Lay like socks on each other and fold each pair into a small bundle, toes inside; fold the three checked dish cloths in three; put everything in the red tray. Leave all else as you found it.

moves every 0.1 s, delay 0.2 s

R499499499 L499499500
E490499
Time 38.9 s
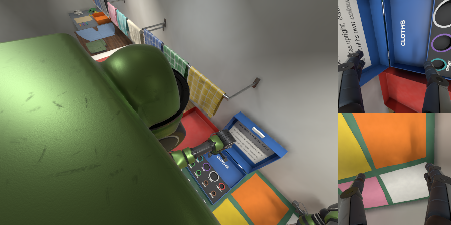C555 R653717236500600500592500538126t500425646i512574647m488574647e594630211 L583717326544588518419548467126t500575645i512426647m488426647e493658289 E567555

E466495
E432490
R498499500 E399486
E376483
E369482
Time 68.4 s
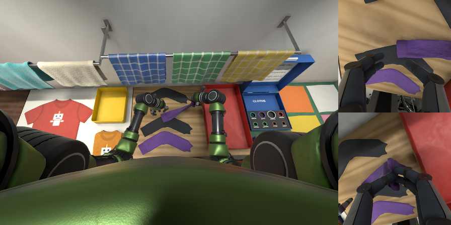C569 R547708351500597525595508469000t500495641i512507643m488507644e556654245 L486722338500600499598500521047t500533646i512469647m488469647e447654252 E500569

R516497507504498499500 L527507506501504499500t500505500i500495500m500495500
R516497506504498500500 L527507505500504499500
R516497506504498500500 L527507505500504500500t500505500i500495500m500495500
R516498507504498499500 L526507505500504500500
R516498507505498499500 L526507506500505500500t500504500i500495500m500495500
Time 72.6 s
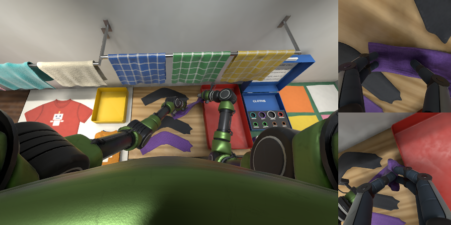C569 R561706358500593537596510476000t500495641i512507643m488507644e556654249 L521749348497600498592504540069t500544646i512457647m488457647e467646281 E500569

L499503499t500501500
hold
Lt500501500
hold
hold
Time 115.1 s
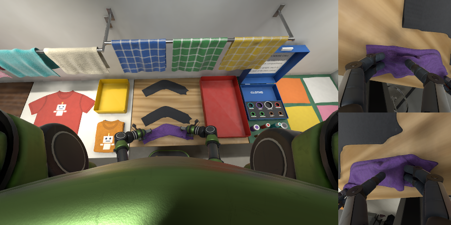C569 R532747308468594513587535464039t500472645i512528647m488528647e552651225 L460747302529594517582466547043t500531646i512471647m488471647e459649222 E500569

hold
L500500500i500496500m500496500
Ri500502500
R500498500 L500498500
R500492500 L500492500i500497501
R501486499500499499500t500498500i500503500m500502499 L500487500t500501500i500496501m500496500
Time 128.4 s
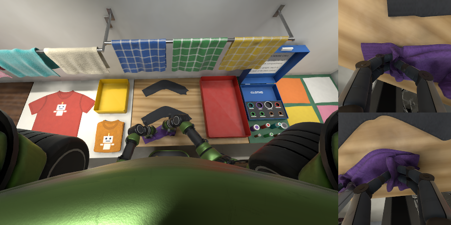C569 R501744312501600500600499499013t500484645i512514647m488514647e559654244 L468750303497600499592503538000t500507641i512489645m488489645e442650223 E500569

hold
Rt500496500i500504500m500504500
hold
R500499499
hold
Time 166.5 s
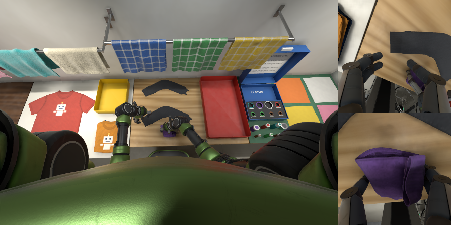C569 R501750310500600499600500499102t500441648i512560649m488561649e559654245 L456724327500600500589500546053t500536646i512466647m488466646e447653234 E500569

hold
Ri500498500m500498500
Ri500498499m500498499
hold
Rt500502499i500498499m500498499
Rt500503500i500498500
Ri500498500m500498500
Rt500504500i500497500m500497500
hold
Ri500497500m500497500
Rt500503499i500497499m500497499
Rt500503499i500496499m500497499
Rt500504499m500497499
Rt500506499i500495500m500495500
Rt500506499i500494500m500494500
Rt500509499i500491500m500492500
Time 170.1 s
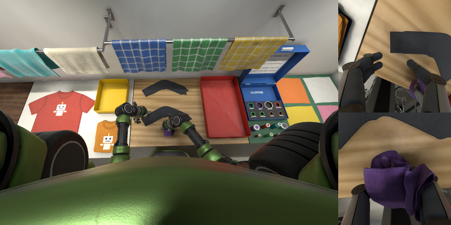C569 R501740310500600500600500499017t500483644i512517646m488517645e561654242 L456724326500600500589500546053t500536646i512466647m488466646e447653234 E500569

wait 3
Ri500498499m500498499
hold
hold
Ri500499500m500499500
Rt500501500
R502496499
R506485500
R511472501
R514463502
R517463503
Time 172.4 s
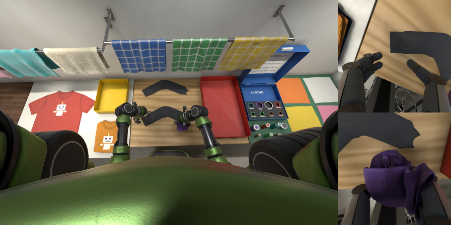C569 R525722316500600499600500499021t500480646i512519647m488518647e560652232 L456724327500600500589500546053t500536646i512466647m488466646e447653234 E500569

R536495506
R536497504
R537499502
R537499501
R537499501
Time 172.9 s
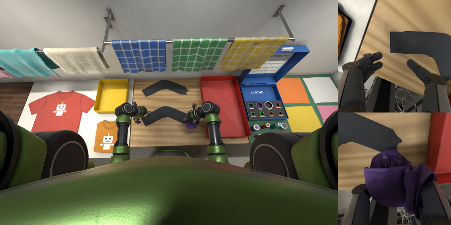C569 R540720319500600500600500499021t500480646i512519647m488518647e556653233 L456724326500600500589500546053t500536646i512466647m488466646e447653234 E500569

R536499502
R537500502
R537500503
R537500502
R537499502
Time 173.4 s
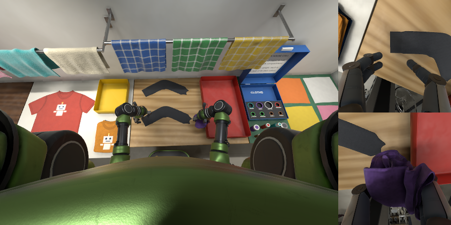C569 R556720320500600500600500499021t500480646i512519647m488518647e553653237 L456724327500600500589500546053t500536646i512466647m488466646e447653234 E500569

R537499502
R536499502
R536499502
R537500501
R538502499
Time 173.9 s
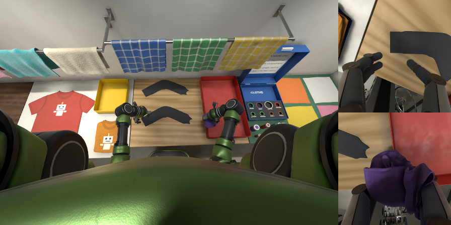C569 R572720321500600500600500499021t500480646i512519647m488518647e554654244 L456724326500600500589500546053t500536646i512466647m488466646e447653234 E500569

R539505496500499500500
R540506494
R540506493
R540506493500499499500
R540506493
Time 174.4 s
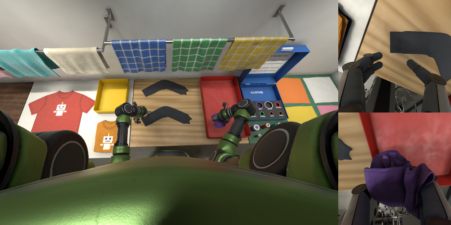C569 R589722321499600500600501500021t500480646i512519647m488518647e558654251 L456724326500600500589500546053t500536646i512466647m488466646e447653234 E500569

R540507493500499500500
R540506493500499500500
R540506493500498500500
R538508493
R534514494
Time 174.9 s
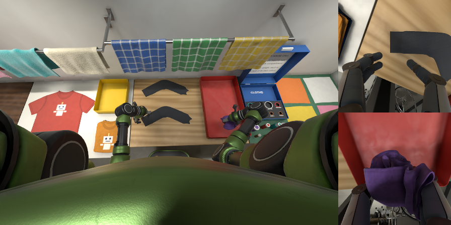C569 R606725318499600500600501502021t500480646i512519647m488518647e565653258 L456724326500600500589500546053t500536646i512466647m488466646e447653234 E500569

R528521494
R524526494
R521527494
R514526496
R507525498
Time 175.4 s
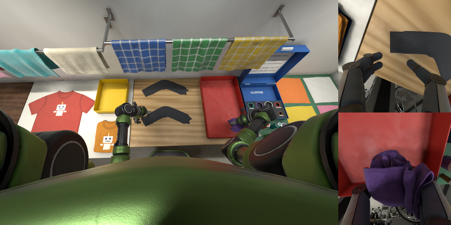C569 R621732316499600500600501503021t500480646i512519647m488518647e575651264 L456724326500600500589500546053t500536646i512466647m488466646e447653234 E500569

R501524499
R499522499
R499514499
hold
hold
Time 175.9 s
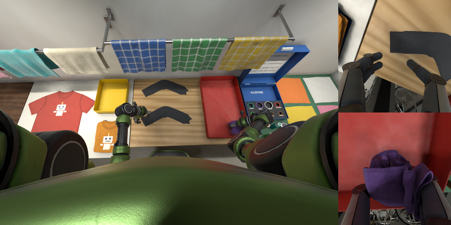C569 R624743315499600500600501503021t500480646i512519647m488518647e582648268 L456724326500600500589500546053t500536646i512466647m488466646e447653234 E500569

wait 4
R498499500
hold
hold
hold
R499501499
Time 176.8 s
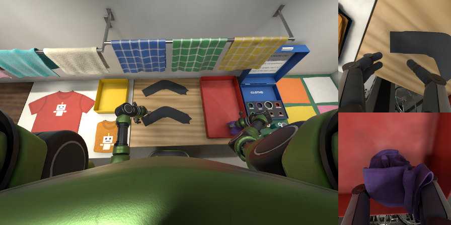C569 R624745315499600500600501503021t500480646i512519647m488518647e582648269 L456724326500600500589500546053t500536646i512466647m488466646e447653234 E500569

R499503499t500500499i500500499m500501500
R500504499t500494500i500506500m500506500
R500504499t500497500i500503500m500503500
R499504499t500489500i500511500m500511500
R499504499t500495500i500504500m500504500
Rt500488500i500510500m500510500
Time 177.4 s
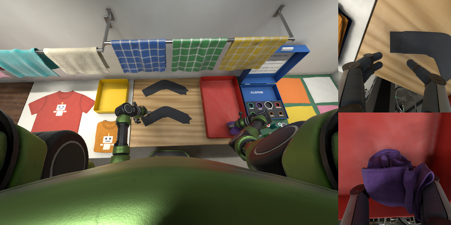C569 R624747315499600500600501503028t500477646i512522647m488522647e583648269 L456724326500600500589500546053t500536646i512466647m488466646e447653234 E500569

R499501499t500493500i500507500m500507500
hold
hold
hold
Rt500497500i500504500m500504500
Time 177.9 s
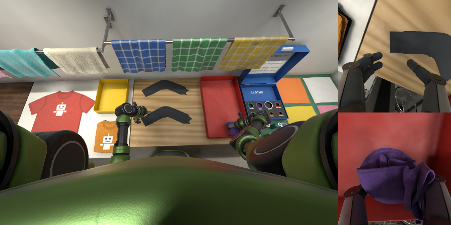C569 R624748315500600500600500503050t500465646i512533647m488533647e584647270 L456724326500600500589500546053t500536646i512466647m488466646e447653234 E500569

R499499499
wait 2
Rt500496500i500504500m500504500
Ri500503500
hold
R499499499
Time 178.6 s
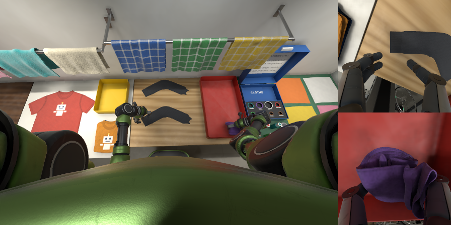C569 R624748315499600500600501503061t500460646i512538647m488538647e583647270 L456724326500600500589500546053t500536646i512466647m488466646e447653234 E500569

Rt500497500i500504500m500503500
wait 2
R499500499
Rt500496500i500504500m500504500
Ri500503500
hold
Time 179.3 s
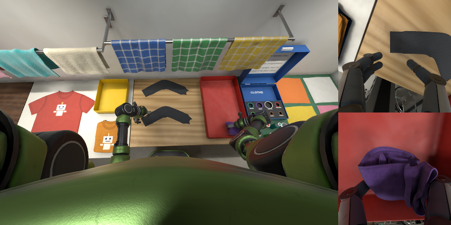C569 R624748315499600500600501503069t500456646i512543647m488542647e583647270 L456724326500600500589500546053t500536646i512466647m488466646e447653234 E500569

hold
R499499499t500497500i500504500m500504500
hold
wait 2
Rt500496500i500504500m500504500
Ri500503500
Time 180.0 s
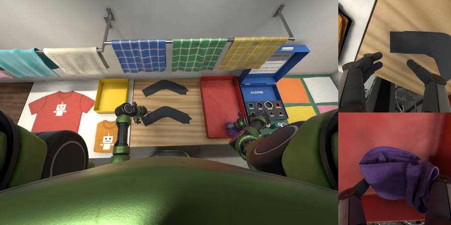C569 R624748315499600500600501503081t500450646i512549647m488549647e583647270 L456724326500600500589500546053t500536646i512466647m488466646e447653234 E500569

hold
hold
R499499499t500496500i500504500m500503500
hold
hold
hold
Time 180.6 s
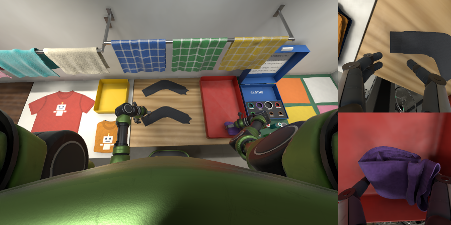C569 R624748315499600500600501503091t500445646i512553647m488553647e583647270 L456724326500600500589500546053t500536646i512466647m488466646e447653234 E500569

R499500499t500497500i500504500m500504500
Ri500503500
Rt500495500i500505500m500505500
R499499500i500504500m500504500
hold
Rm500502499
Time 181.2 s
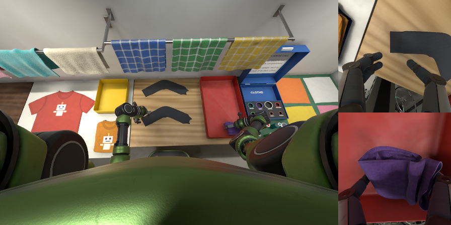C569 R623748315499600500600501503102t500440646i512559647m488559647e583647270 L456724326500600500589500546053t500536646i512466647m488466646e447653234 E500569

R499499499t500496499i500504499m500504499
hold
Ri500503500m500503500
Rt500499500
Rt500497500i500503500m500503500
R499500499t500497500m500503500
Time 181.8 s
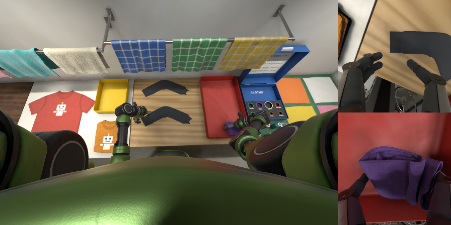C569 R623748315499600500600501503113t500435645i512565647m488565647e583647270 L456724326500600500589500546053t500536646i512466647m488466646e447653234 E500569

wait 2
R499497499i500501500
R499489500
R498480500
R498473501
R498471500
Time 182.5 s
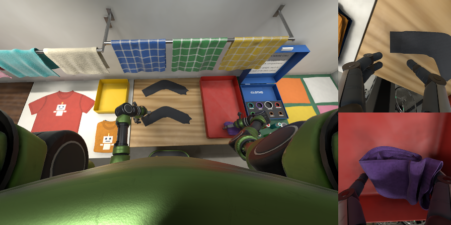C569 R623747315499600500600501503119t500432645i512567646m488568646e582648269 L456724326500600500589500546053t500536646i512466647m488466646e447653234 E500569

R499471500
R498471500
R499471501
R499473501
R499481500
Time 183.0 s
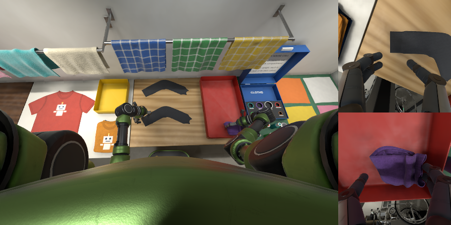C569 R623736315500600500600500503119t500432645i512568646m488568646e577650265 L456724326500600500589500546053t500536646i512466647m488466646e447653234 E500569

hold
hold
hold
hold
hold
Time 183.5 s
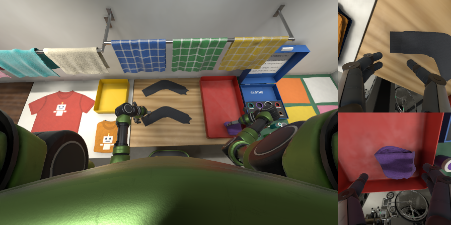C569 R622729316500600500600500503119t500432645i512568646m488568646e575651264 L456724326500600500589500546053t500536646i512466647m488466646e447653234 E500569

hold
R480496507501503500500t500503500i500498500m500498500 L499499504
R459494514501507500500t500505501i500496501m500496501 L499499508
R443493519500509500500t500504500i500496500m500496500 L499500513501499500500
R439492520500510500500t500509500i500491500m500491500 L498500513
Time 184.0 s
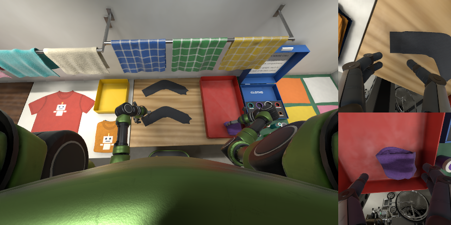C569 R619728317499600500600501501116t500433645i512567646m488567647e574651264 L456724327500600500589500546053t500536646i512466647m488466646e446653234 E500569

R439492521500510500500t500511500i500489500m500489500 L498500513
R439492520501510500500t500502500i500499500m500499500 L499499514500499500500
R440493520501510500500t500506501i500496501m500496501 L500500513
R440493520501510500500t500507500i500493500m500494500 L500500514500499500500
R441496522501510500500t500511500i500489500m500489500 L500500513
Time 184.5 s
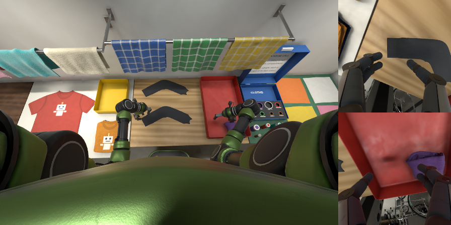C569 R594725326500600500599500486098t500443646i512558647m488558647e562653256 L456724333500600500588500547053t500536646i512466647m488466646e447653239 E500569

R441498524501509501500t500510499i500490499m500490499 L500500513
R442500525501508501500t500504500i500491500m500490500 L500500513500499500500
R442501525500507501500t500505500i500495500m500496500 L500501514
R442501525501507501500t500505500i500495500m500495500 L500501514
R442501526501508501500i500495500m500495500 L500501514
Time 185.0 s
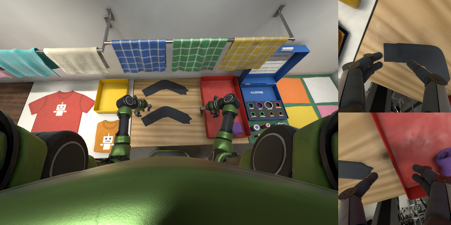C569 R569724337501600500596499473074t500454645i512545647m488545647e557654251 L456724339500600500588500548053t500536646i512466647m488466646e446654245 E500569

R443501526501508500500t500505500i500495500 L500501513
R443501526501508500500t500505500i500495500m500495500 L500500513501499500500
R443501526501507500500t500505500i500495500m500495500 L500501513
R445501524501507501500t500504500i500495500m500495500 L500500513
R461500517t500503500i500497500m500497500 L500500509
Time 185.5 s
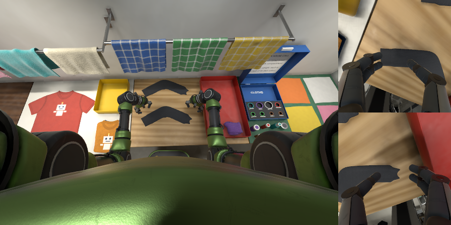C569 R544725348501600500593499462060t500461646i512538647m488539647e557654255 L456725345500600500587500549053t500536646i512466647m488466646e446654251 E500569

Rt500501500i500498500m500498500
hold
hold
hold
hold
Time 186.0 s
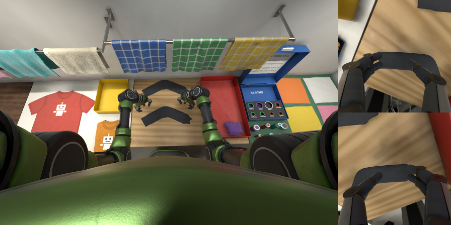C569 R531725353500600500591500457053t500464646i512535647m488535647e555653261 L457725348500600500587500549053t500536646i512466647m488466646e446654254 E500569

hold
hold
R501500500
R501500499
hold
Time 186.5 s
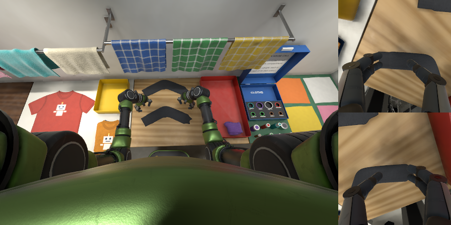C569 R532725353500600500591500458053t500464646i512535647m488535647e555653261 L456725349500600500587500549053t500536646i512466647m488466646e446654254 E500569

hold
hold
B501500500
B508500500
B521500499
B534500499
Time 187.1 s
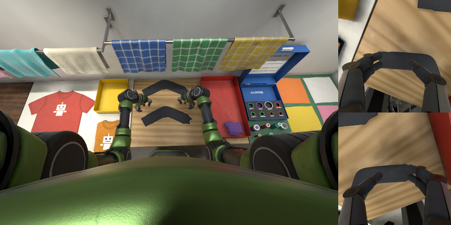C569 R532725353500600501591500458053t500464646i512535647m488535647e555653261 L456725349500600501587500549053t500536646i512466647m488466646e446654255 E500569

B541500499
B541500499
B534500499
B520500500
hold
